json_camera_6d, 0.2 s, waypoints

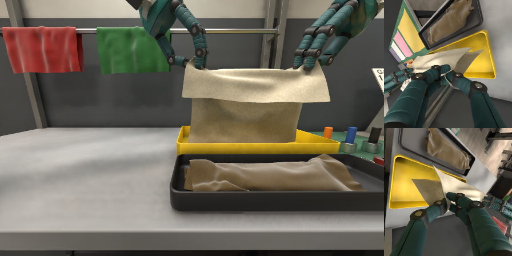R 230 -129 272, -61 77 19, -71 -43 -55, 0, tips 0 -3 146, 12 4 147, -12 4 147. L 10 -131 273, 62 77 18, -70 43 57, 0, tips 0 5 145, 12 -3 146, -12 -4 147. Base. Head 0 13. Camera 135, 0 -98 -22
{"right": {"position": [0.230, -0.129, 0.272], "rotation": [0.345, 0.472, -0.811, -0.710, -0.434, -0.555], "gripper": 0.000, "thumb": [0.000, -0.003, 0.146], "index": [0.012, 0.004, 0.147], "middle": [-0.012, 0.004, 0.147]}, "left": {"position": [0.010, -0.131, 0.273], "rotation": [-0.362, 0.478, -0.800, -0.700, 0.427, 0.572], "gripper": 0.000, "thumb": [0.000, 0.005, 0.145], "index": [0.012, -0.003, 0.146], "middle": [-0.012, -0.004, 0.147]}, "base": [0.000, 0.000, 0.000], "head": [0.001, 0.219]}

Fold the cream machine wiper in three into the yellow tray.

{"right": {"position": [0.230, -0.130, 0.275], "rotation": [0.344, 0.472, -0.811, -0.710, -0.434, -0.554], "gripper": 0.000, "thumb": [0.000, 0.016, 0.134], "index": [0.012, -0.013, 0.138], "middle": [-0.012, -0.012, 0.139]}, "left": {"position": [0.010, -0.130, 0.275], "rotation": [-0.362, 0.479, -0.800, -0.700, 0.427, 0.572], "gripper": 0.000, "thumb": [0.000, -0.014, 0.134], "index": [0.012, 0.011, 0.139], "middle": [-0.012, 0.012, 0.139]}, "base": [-0.002, 0.000, 0.000], "head": [0.001, 0.221]}
